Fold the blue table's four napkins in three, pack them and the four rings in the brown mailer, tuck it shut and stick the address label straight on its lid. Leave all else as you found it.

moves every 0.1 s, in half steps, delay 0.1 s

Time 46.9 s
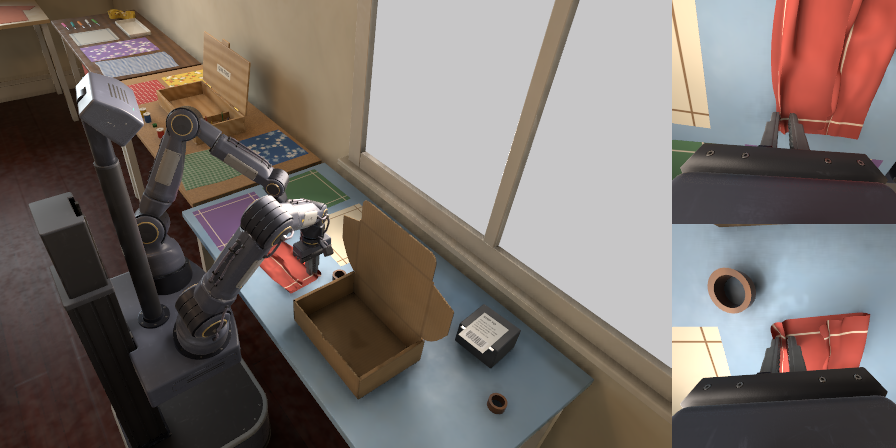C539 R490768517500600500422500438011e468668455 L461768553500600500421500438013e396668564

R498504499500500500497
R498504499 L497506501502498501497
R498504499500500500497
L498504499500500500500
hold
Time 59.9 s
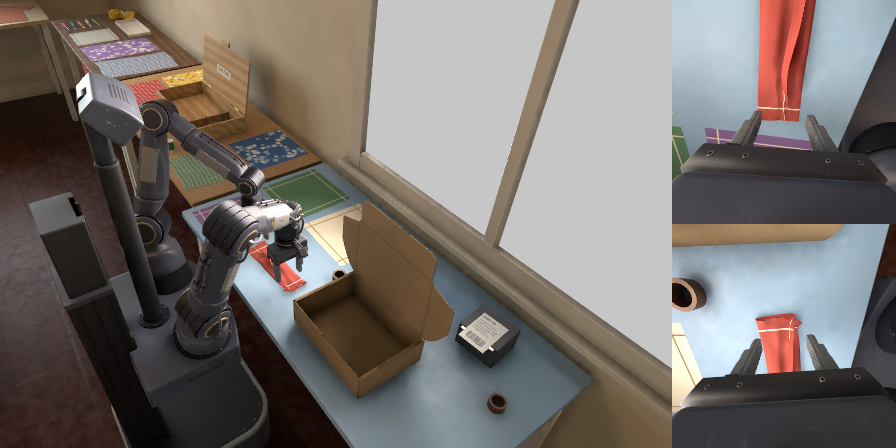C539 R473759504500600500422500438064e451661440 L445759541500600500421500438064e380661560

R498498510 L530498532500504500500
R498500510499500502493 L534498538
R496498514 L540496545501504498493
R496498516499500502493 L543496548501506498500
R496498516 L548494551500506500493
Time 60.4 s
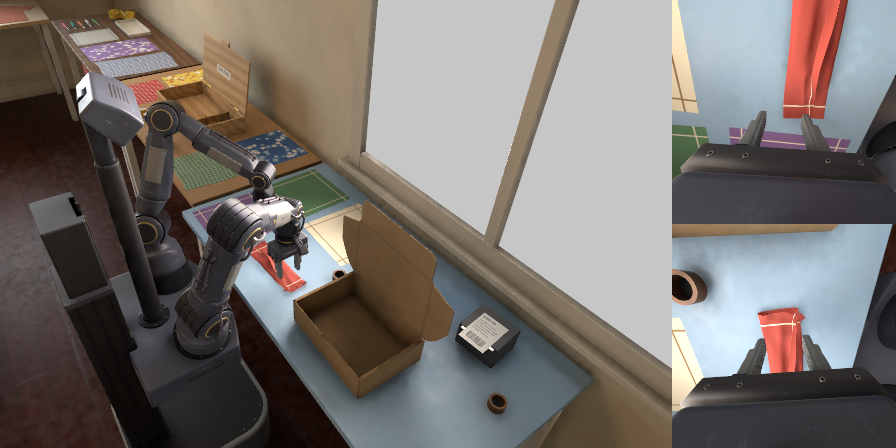C539 R473759507499600499422499438046e453661442 L453759550500600500420500441050e384663562

R493498517500500500493 L550496551502504501500
R492498518 L550496551502504501493
R494498519500500500493 L552496552501504498500
R496498520 L553496548
R493498521500500500493 L556498547501502498500
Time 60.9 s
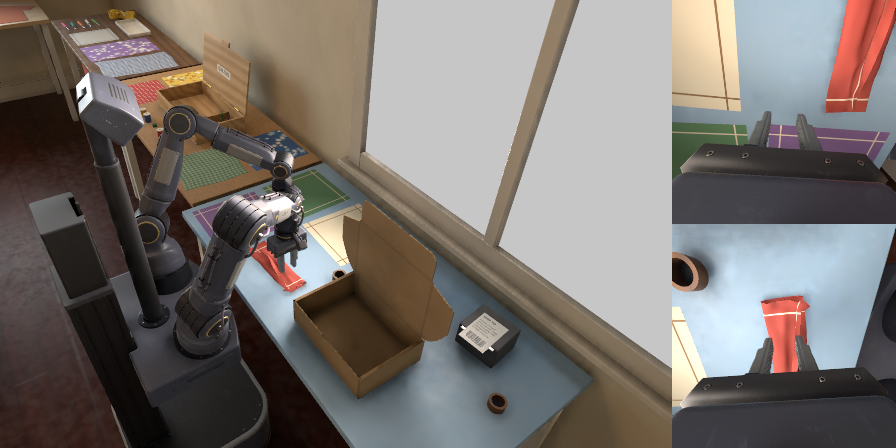C539 R472758512499600499422499438031e455662446 L466758563500600500417500444036e394667566

R490498524 L560500543500502500500
R488500528500500500493 L563502542
R486502533 L571504538
R484502539500500500493 L579508540
R483504541 L578512537
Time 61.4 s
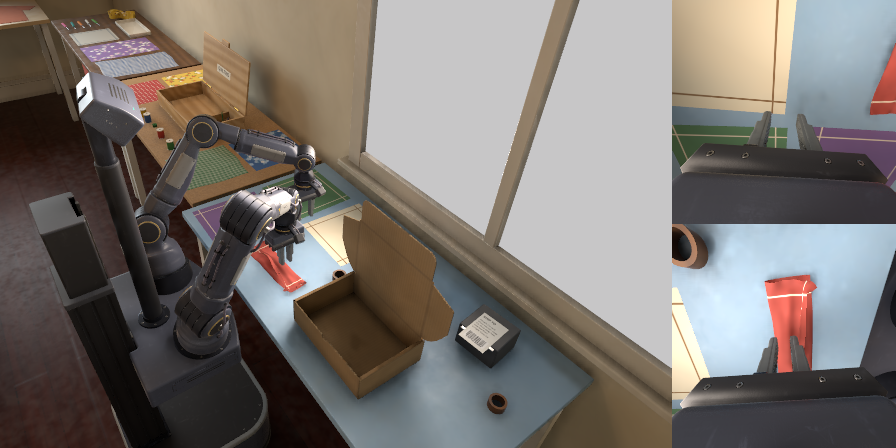C539 R469759519499600499422498438011e457662451 L484758574500600500417499445036e407676569

R482504538500500500497 L573514533
R485506531 L559514525
R487508521500500500497 L543516516
R492516510 L520518509
R495524502 L507522503
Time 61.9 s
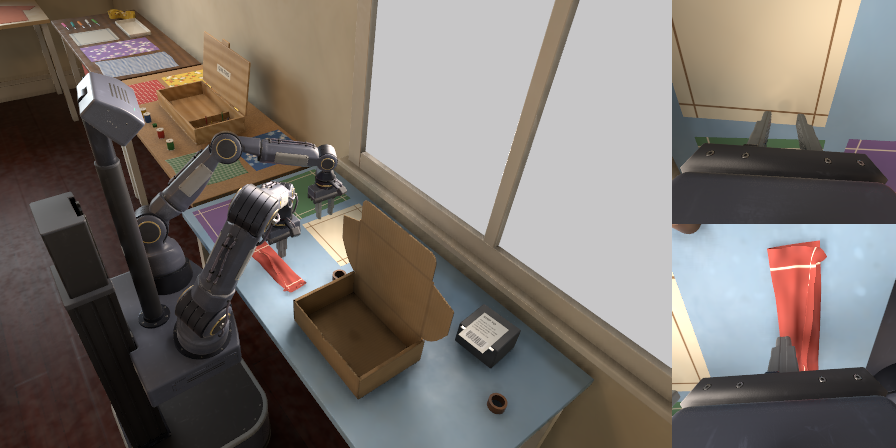C539 R466761527499600498422498438000e459664459 L499763581500600500417499445036e422689570

R497530497 L500522500
R499528497 L498520499
R499518497 L496512498
R498506499
L498498499
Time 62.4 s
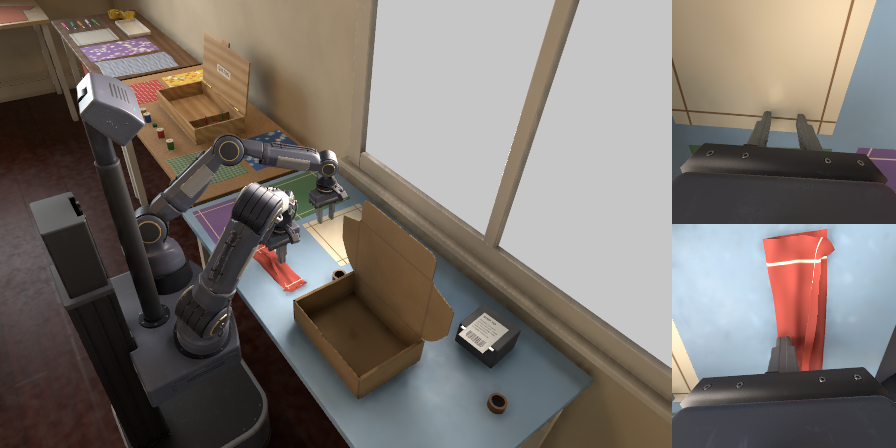C539 R466767527499600499422498438000e461665462 L499767581500600500417500445036e423691570

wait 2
R498500499
R498502499
hold
R498502499
R498502499
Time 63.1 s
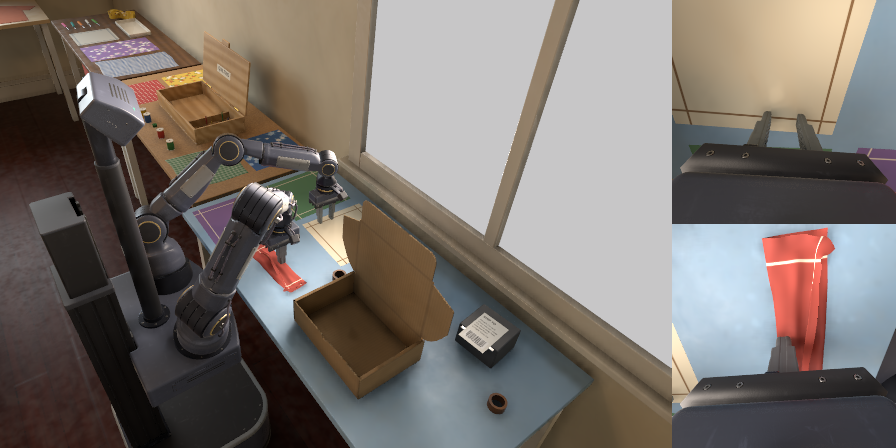C539 R465767527499600499422498438000e461665463 L499767581500600500417500445036e423692570

R498502499
R498502499
R498502499
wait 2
R496500498500500500540
R490500492500500500540
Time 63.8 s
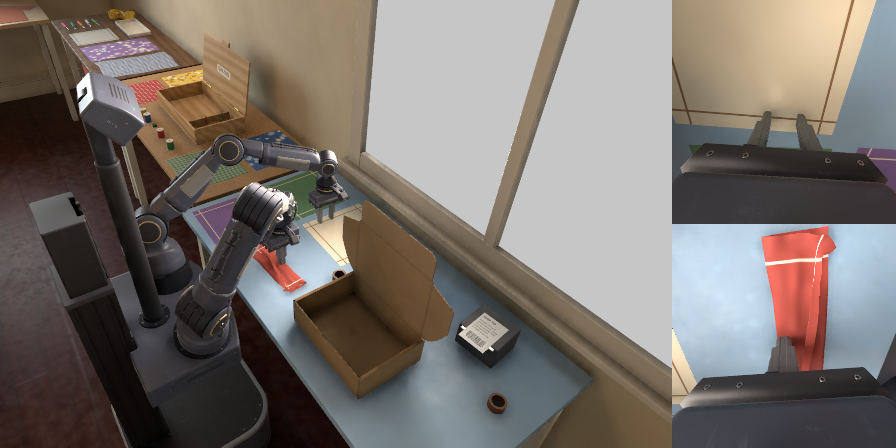C539 R465768527499600499422498438000e461665463 L499767581500600500417500445036e423691570

R482500486500500500540
R477500482500500500540
R478500484500500500540
R478500484500500500537
R480500485
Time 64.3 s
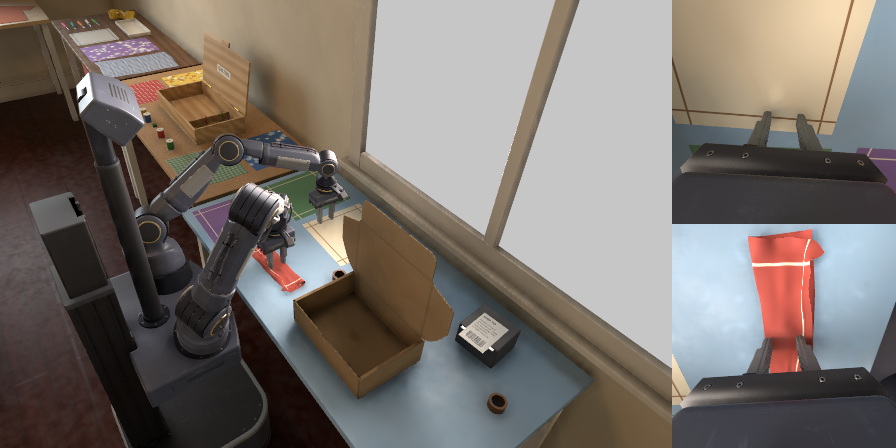C539 R462768524499600499422498438041e459664461 L499767581500600500417500445036e423692570

R487502490
hold
hold
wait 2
R499490497500500500500
R503480499
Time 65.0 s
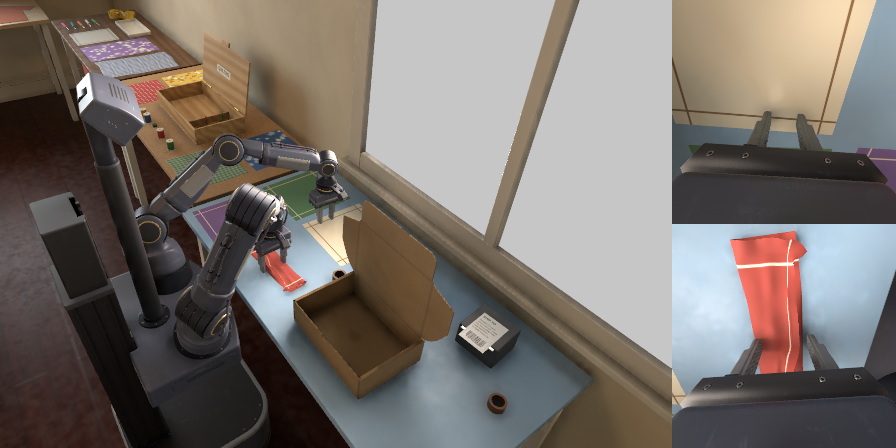C539 R459768522499600499422499438064e458663459 L499767581500600500417500445036e423692570

R506470500
R508466501501500498500
R506468500
R503474499
R503486499
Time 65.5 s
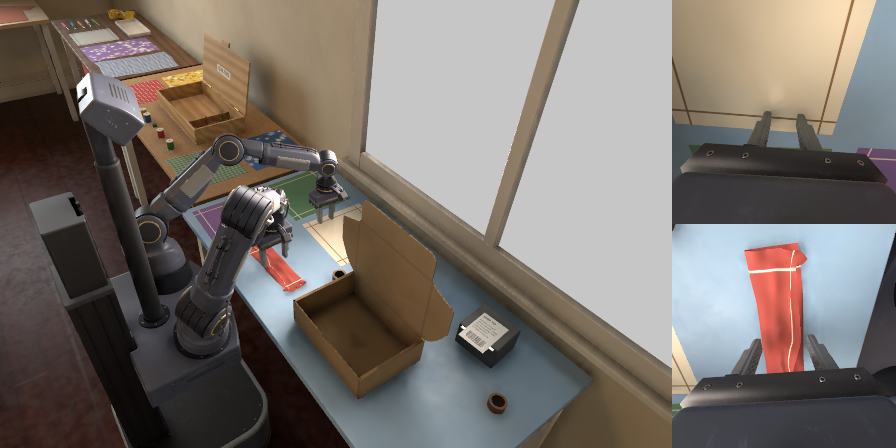C539 R461761522500600500422500438064e456662456 L499767581500600500417500445036e423692570

hold
hold
hold
R517498501501502498493
R540496504501504498500
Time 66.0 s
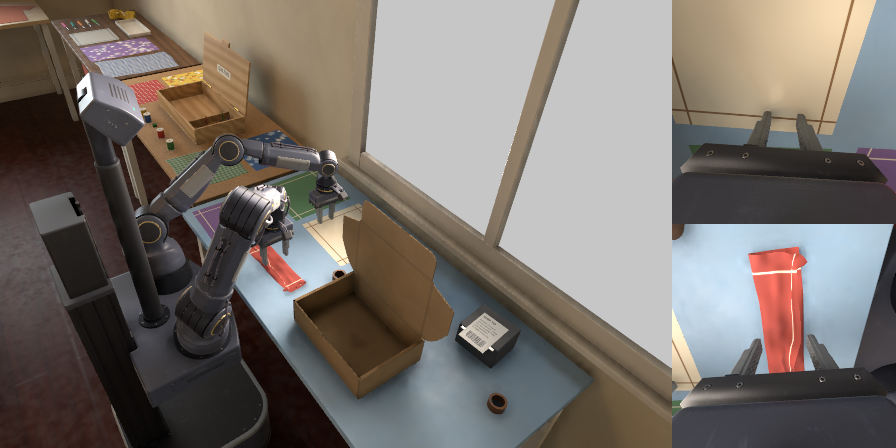C539 R461760522500600499422500438064e456662455 L499767581500600500417500445036e423692570

R560494506500506500500
R571494506500506500493
R579494507500506500500
R587494510500508500493
R590494514
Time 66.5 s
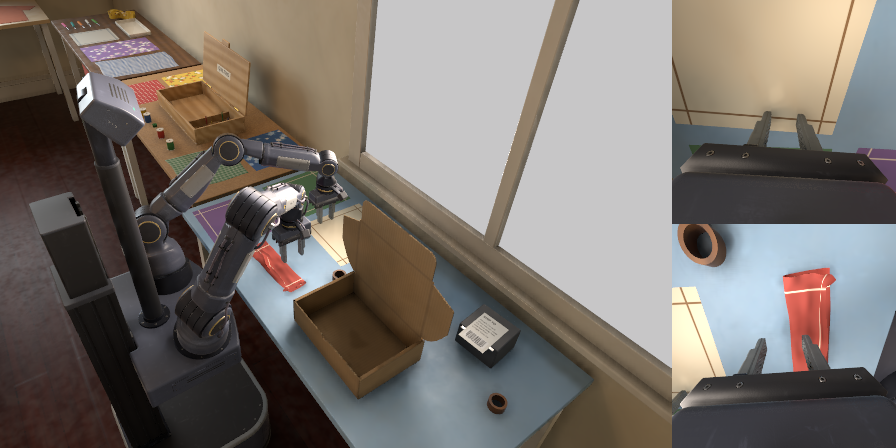C539 R479758524500600500419500442044e461665458 L499767581500600500417500445036e423692570

R588496517501504498492
R587498526
R586500532501502498500
R594506539e552542546
R596512545
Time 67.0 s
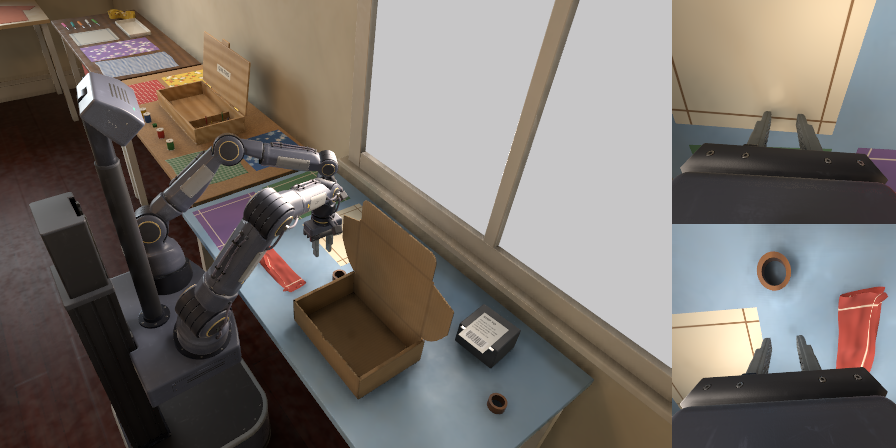C539 R502758531500600500417500445035e471672467 L499767581500600500417500445036e423691570

R594516546
R584518544
R562520533
R535522519
R517524511
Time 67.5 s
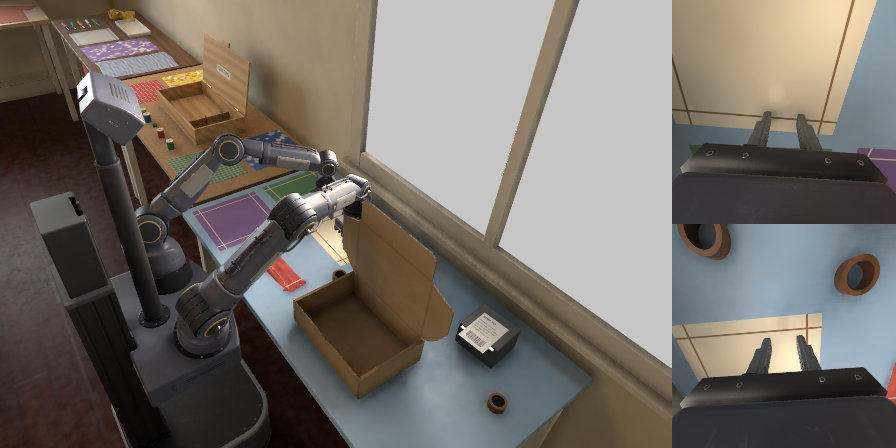C539 R522762541500600500417500445035e480683478 L499767581500600500417500445036e423691570

R510524508
R505514504
hold
hold
hold
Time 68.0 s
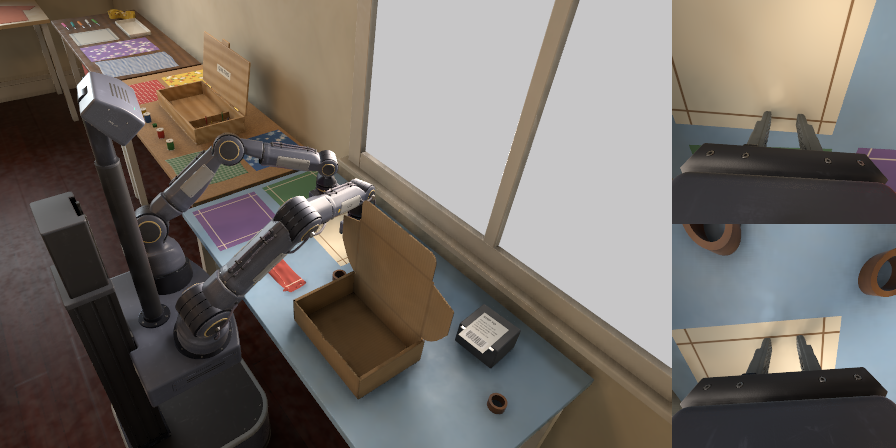C539 R525767542500600500417500445035e482686480 L499767581500600500417500445036e423691570

hold
L498500499
R498504499 L498506499
R498510499 L498512499
R498512499 L498514499
R498510499 L498514499
L498512499
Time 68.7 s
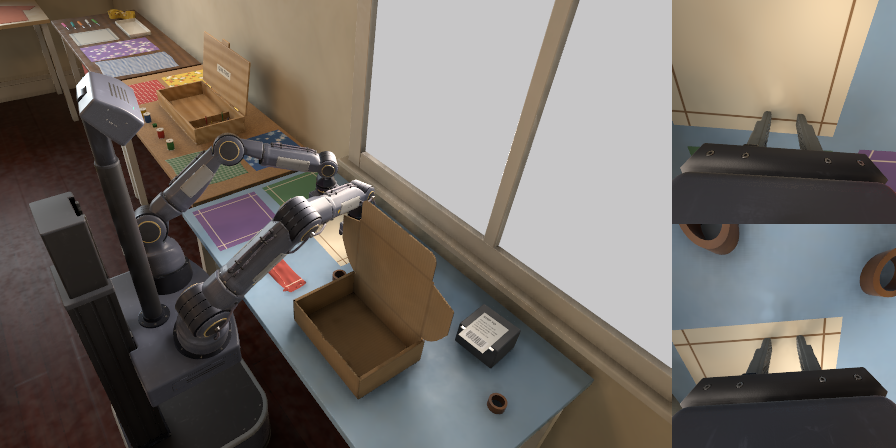C539 R525768542501600500417501445035e482686480 L499768581500600500417500445036e424691570

L498510499
R498508499 L498508499
R498506499
R498506499500500500500 L498506499
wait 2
R498506499500500500493 L498506499500500500493
R498504499
hold
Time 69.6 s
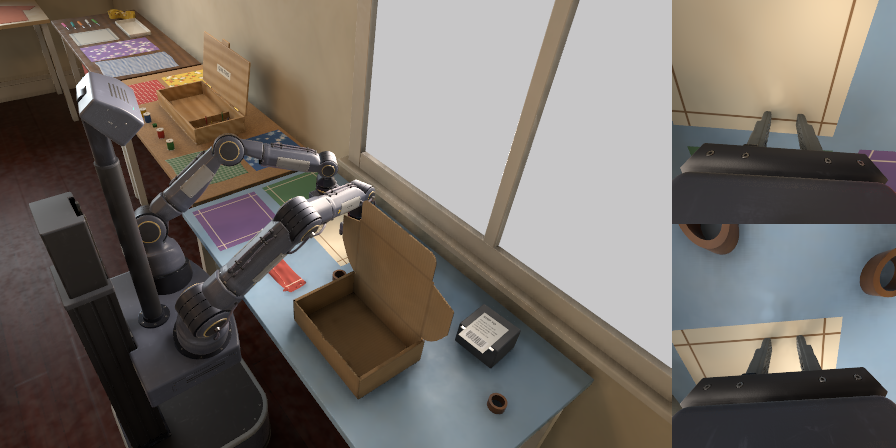C539 R525768542500600500417500445035e483687481 L499768581500600500417500445036e424692570

R498504499500500500504
R498504499500500500493 L498504499500500500493
hold
R498506499500500500493 L498506499500500500493
R498504499500500500504
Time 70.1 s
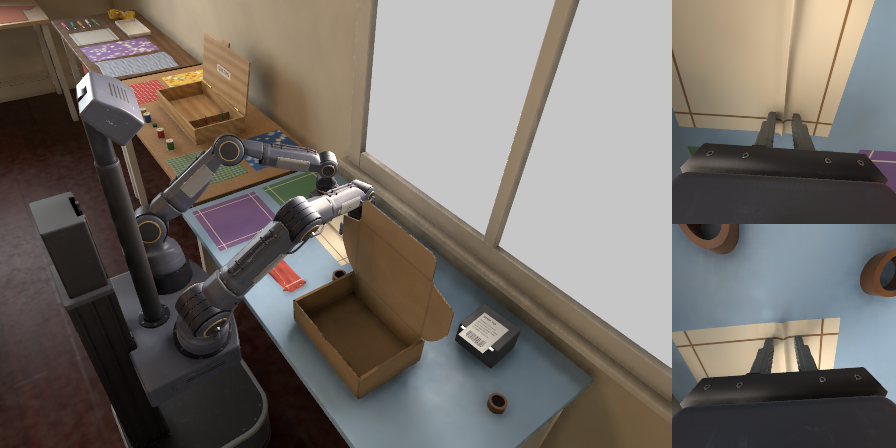C539 R525768542500600500417500445024e483687481 L499768581500600500417500445017e424692570

R498504499500500500493 L497504501500500500494
hold
R498506499 L497506501500500500497
R499506497500500500504
L498506499500500500497
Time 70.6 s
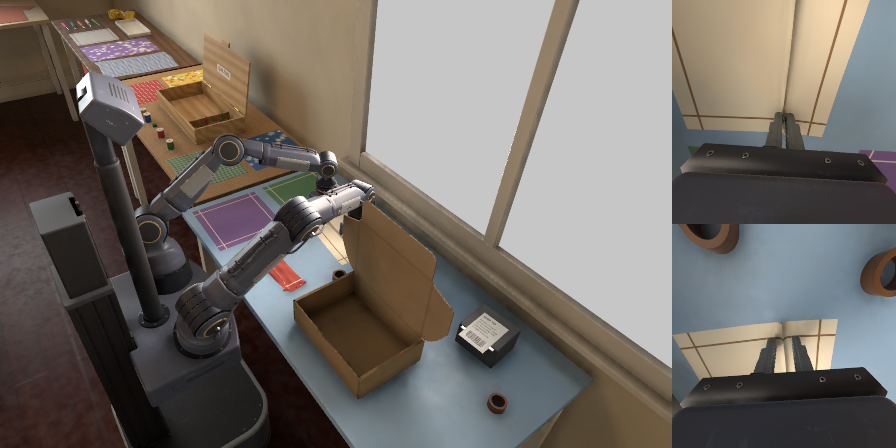C539 R525768543500600500417500445016e483687480 L499768581500600500417500445005e424692570

R499504497500500500494
hold
hold
R498506499498500499504
R498506499498500499497 L498506499500500500504
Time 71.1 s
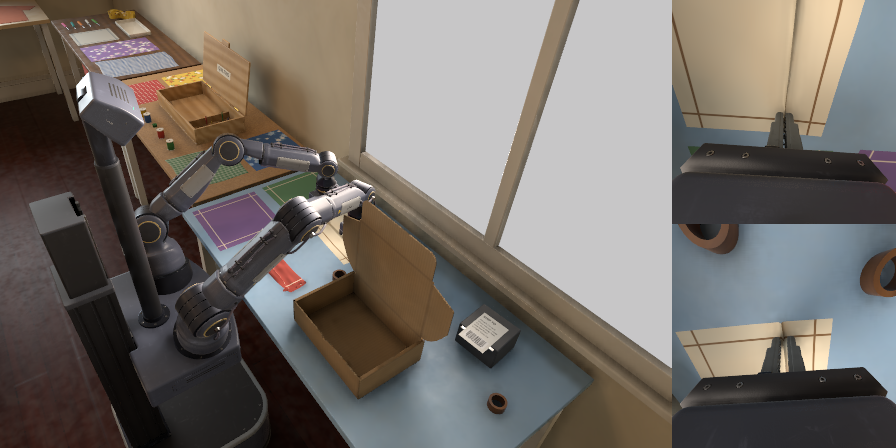C539 R525768542500600500417500445009e483686480 L499768581500600500417500445002e424692570

R498504499500500500500
hold
hold
R498506499
R499506497500500500497
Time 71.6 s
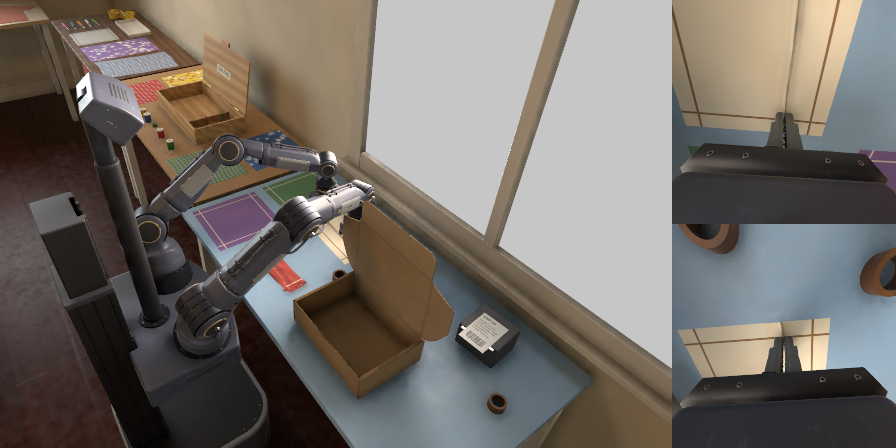C539 R525768542500600500417500445003e482686480 L499768581500600500417500445002e424692570

L498504499
hold
R498504499 L498506499
hold
R499506497500500500504
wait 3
R498504499
hold
R499506497
hold
hold
R497494497 L496494498
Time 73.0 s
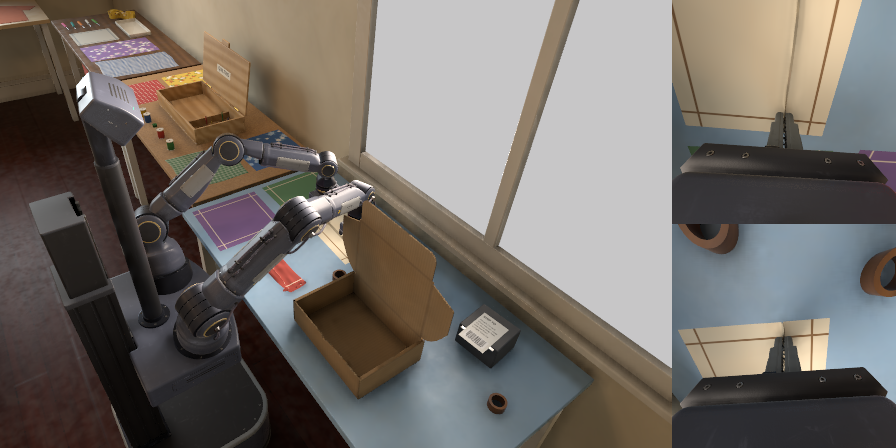C539 R525768542500600501417501445001e482686480 L499768581500600500417500445002e424692570

R495480496 L494480498
R493462497 L493462497
R491452496 L492450494
R491448496 L492446494
R492446494 L492448494
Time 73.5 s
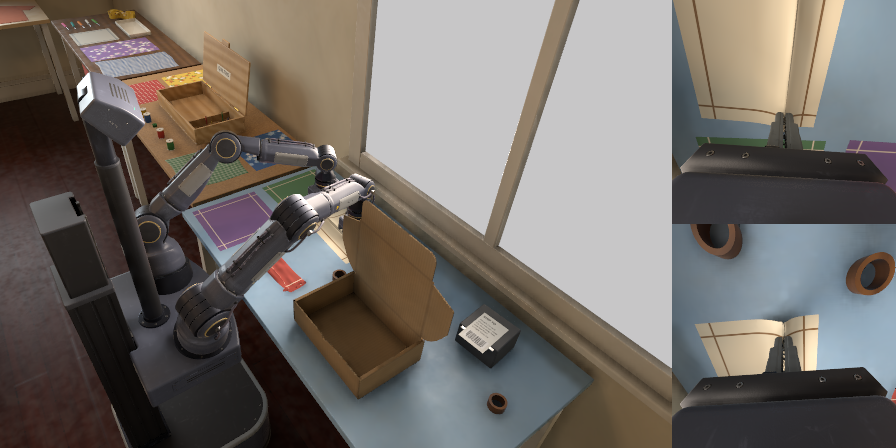C539 R524760542500600500417500445001e480683478 L498759581500600500417500445002e421688569

R490448494 L490450494
R488450493 L488450493
R481454488 L481454488
R476454485 L476454485
R467456480 L465456479
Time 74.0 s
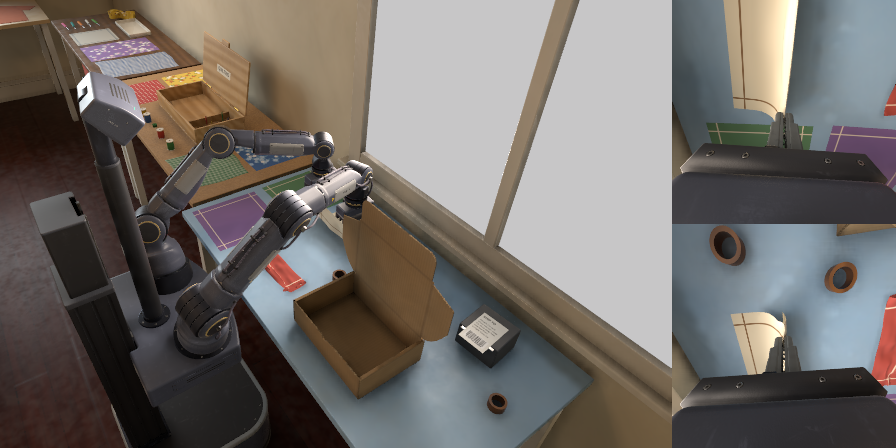C539 R521748540500600500417500445001e477679476 L495748579500600500417500445002e418684568

R463458476 L463456476
R460458472 L460458472
R456460471 L458460471
R457466473 L457466473
R459470474 L458470476
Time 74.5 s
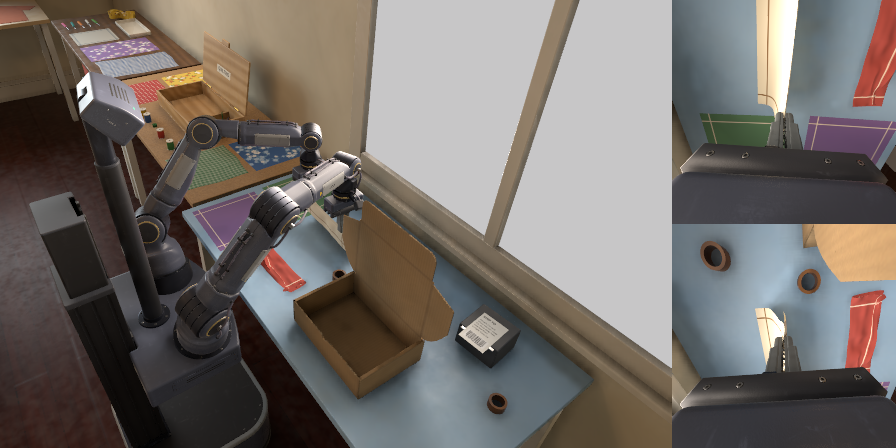C539 R511738533500600501417501445001e470671468 L486738572501600500417500445002e408675566

R461474475 L460474477
R459476474 L459476474
R457478473 L458478471
R459480474 L458480471
R461482475 L459482474
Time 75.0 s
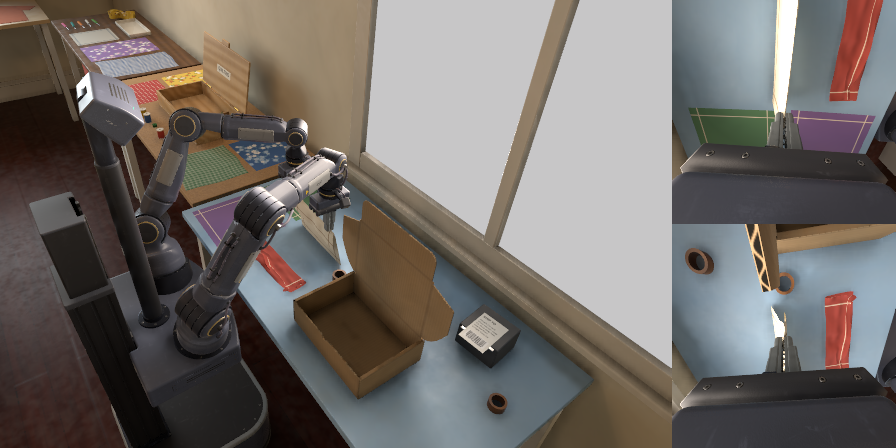C539 R501732527500600501417501445001e463665459 L475732566500600500417500445002e398668564

R464484476 L464484476
R469486481 L471488481
R478490486 L478492486
R486494492 L486494492
hold
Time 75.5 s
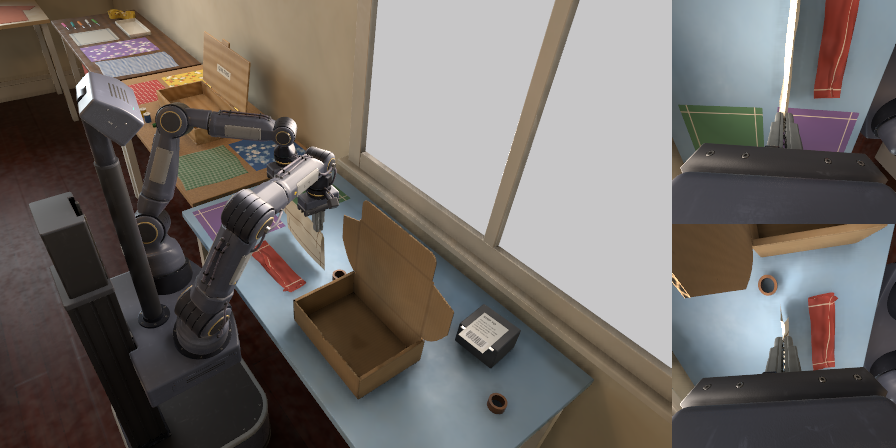C539 R494729522500600500417500445001e458663453 L468729561500600500417500445002e390664563

hold
hold
hold
hold
hold
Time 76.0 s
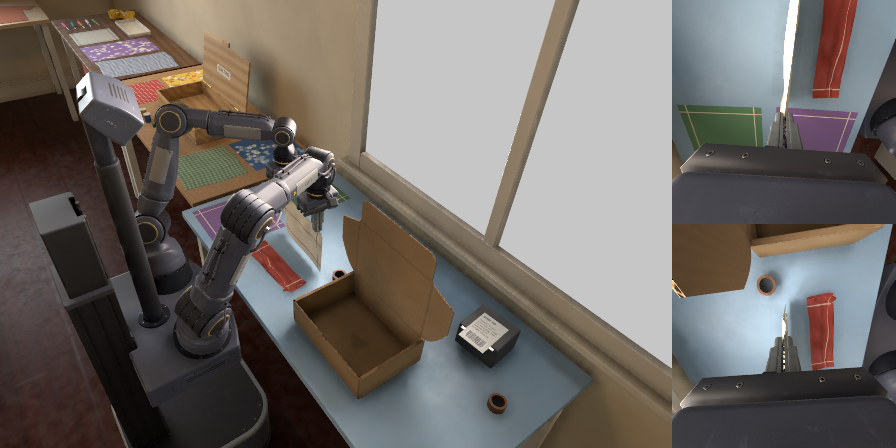C539 R494729522500600500417500445001e457662452 L468729561500600500417500445002e390664563

hold
hold
hold
hold
hold
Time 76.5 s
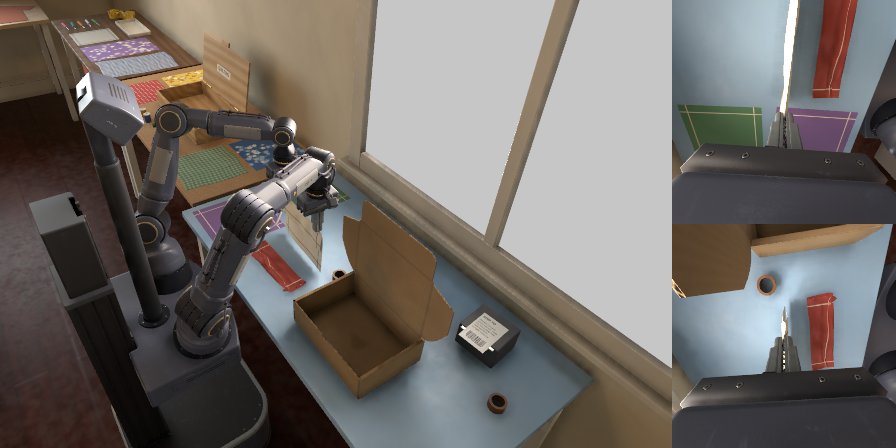C539 R494729522500600500417500445001e457662452 L468729561500600500417500445002e390664563

hold
R504504502 L503504503
R508508506 L508508506
R514512508 L513512510
R515512511 L515514511
R515516511e520512515 L515516511
R517518511e522512516 L517518511
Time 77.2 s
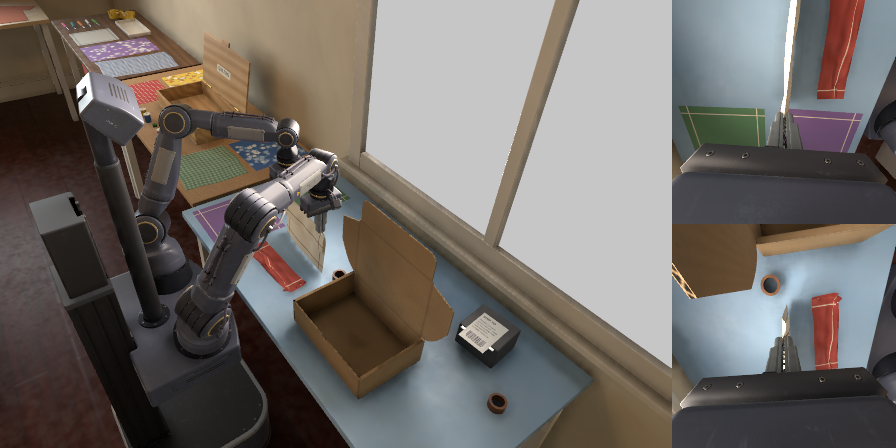C539 R497731524500600500417500445001e460664455 L471731563500600500417500445002e393666563

R521520513 L519520512
R521520513 L521522513
R519524512 L519524512
R519524512 L519522512
R519524512 L517522511
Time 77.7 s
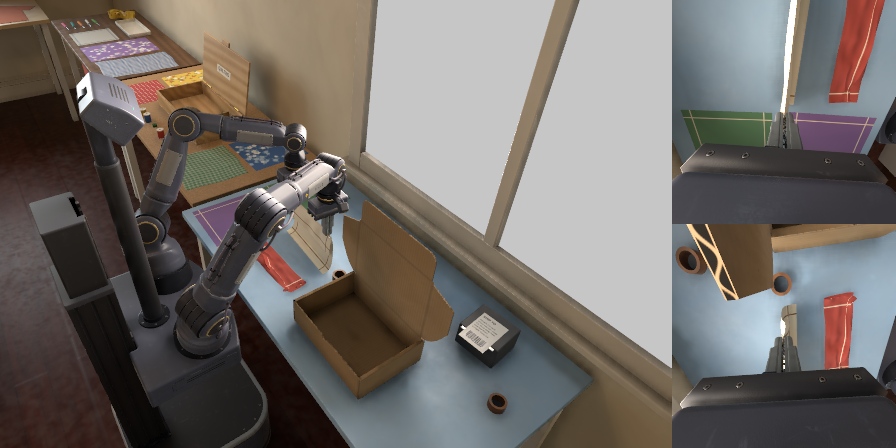C539 R502736527500600500417500445001e464666459 L476737566500600500417500445002e398668564

R517524511 L518524514
R517524511 L519524512
R519524512 L517524511
R517524511 L515524511
R513522510 L514522512
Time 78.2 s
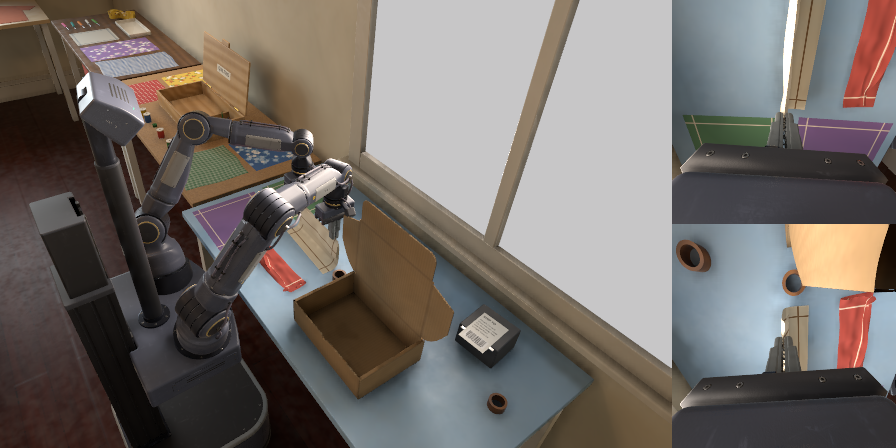C539 R507744530500600500417500445001e469670464 L481744569500600500417500445002e404672566

R511520509 L513520510
R511516509 L512518507
R508512506 L508512506
R507508505 L505508504
R502504501 L502504501
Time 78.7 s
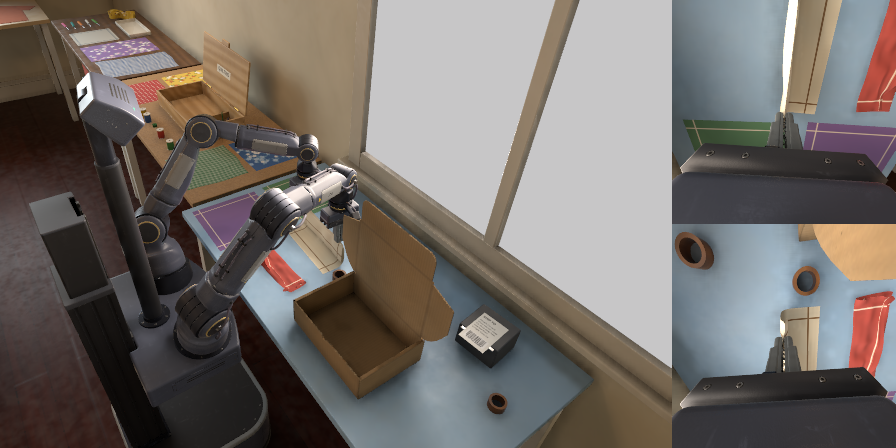C539 R510748533500600500417500445001e471671467 L484748572500600500417500445002e407675567

hold
hold
hold
hold
hold
R498504499 L498504499
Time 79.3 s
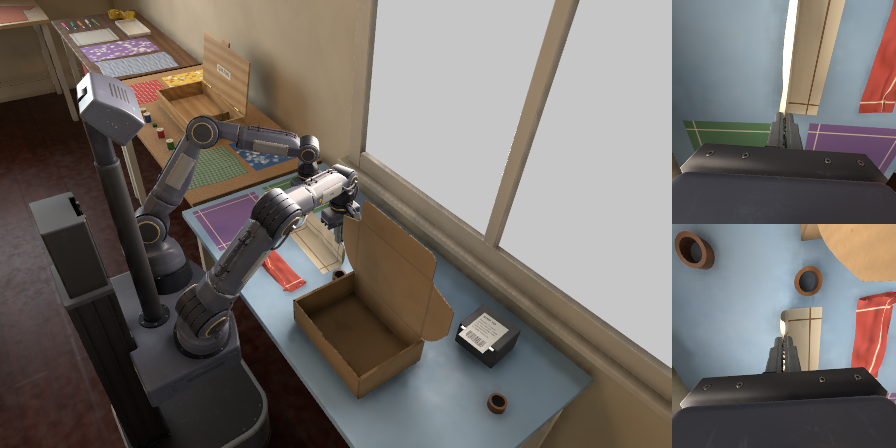C539 R511749533500600500417500445001e471672467 L485749572500600500417500445002e408675567

R498510499502500496500 L496510498503500499500
R496516498502500494500 L496516498504500495500
R494516498503500493500 L494516498505500493500
R492516494506500490500 L491514496506500490500
R488514493511500485500 L488514493509500484500
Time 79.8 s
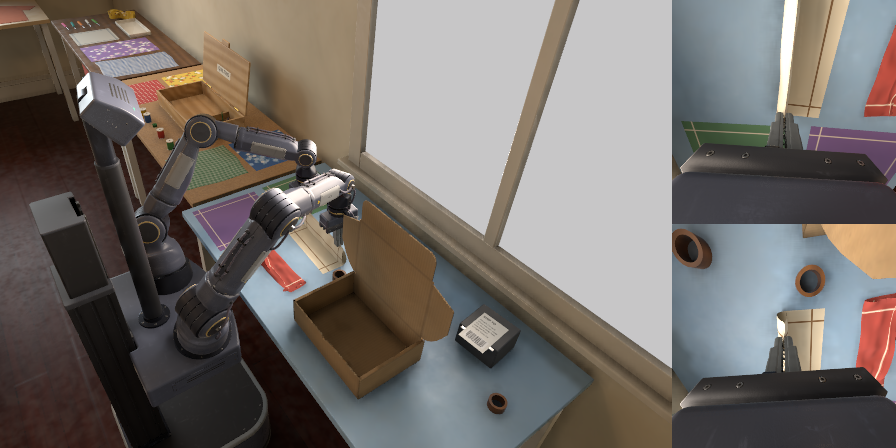C539 R510752533504600502417505445001e470671466 L484752572503600503417504445002e407674567

R485512489511500483500 L487514490510500480500
R484512491512500481500 L485514489512500481500
R484514491512500481500 L484514491512500481500
R483514489512500481500 L482514490512500481500
R483514489512500481500 L481514488512502481500
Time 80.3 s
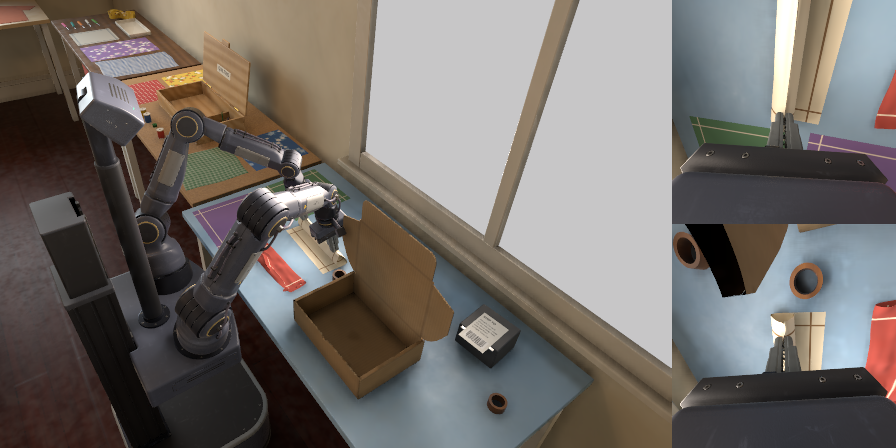C539 R507756530519597512419523446001e465667460 L481756569519597513419523446002e398669565

R483514489512500481500 L481514488511500483500
R483514489511500483500 L483512489511500483500
R483512489511500483500 L482512490511500483500
R483512489509500484500 L482512490511500483500
R483512489509500484500 L482512490511500485500
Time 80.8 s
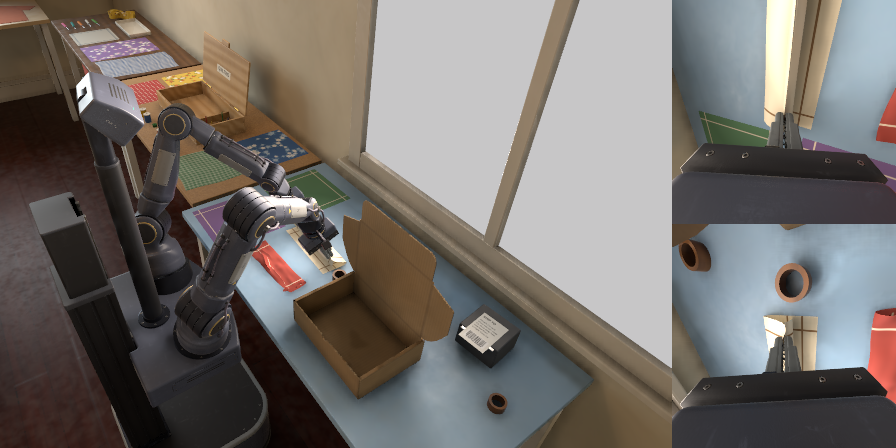C539 R503760527534591522424541450001e458663455 L477760567534591522424540450002e392664560

R483512489511500485500 L483512489511500485500
R480512490511500483500 L483512489511500483500
R480514490510500482500e464486518 L482510490511500483500
R480512490509500484500e443482537 L482510490511500485500
R478524491505498493500e426484567 L484508491507498488500
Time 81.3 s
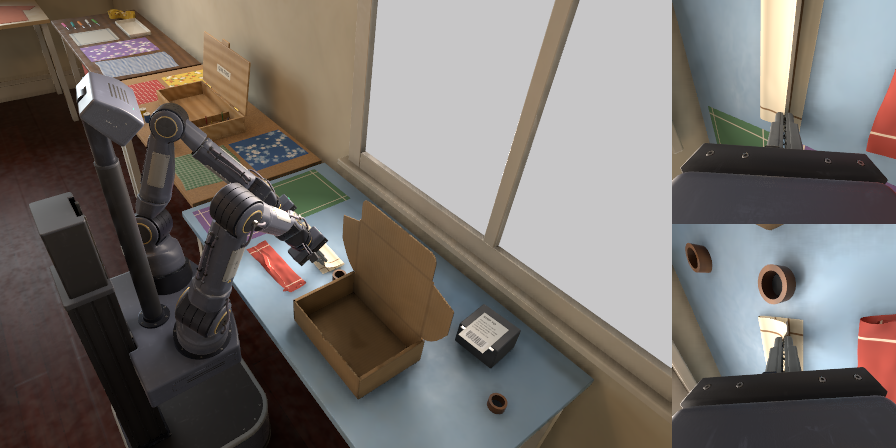C539 R499764525546583530431555453001e452660455 L473763564546583531430555454002e389661552

R478528491503500497500e409490588 L488506493506498492500
R492506492505502493500e389498594 L492504494505500493500
R497492492506502490500 L492506494505500493500
R500492494505502489500 L492504494503500493500e502496475
R500494496504502491500 L493502495502500494500
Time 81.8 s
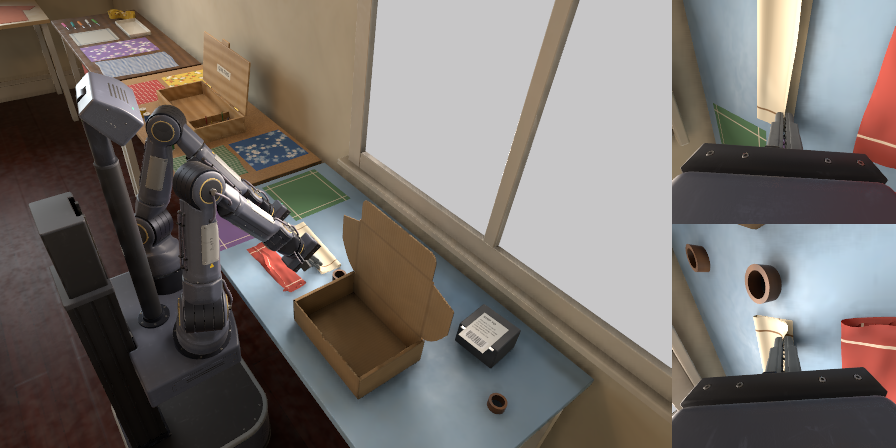C539 R496766523551579534435562456001e428658473 L470765562552578535435562457002e389660546

R499496497
hold
hold
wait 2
R496496498500500500516 L496496498501500498516
R493492495 L493492495
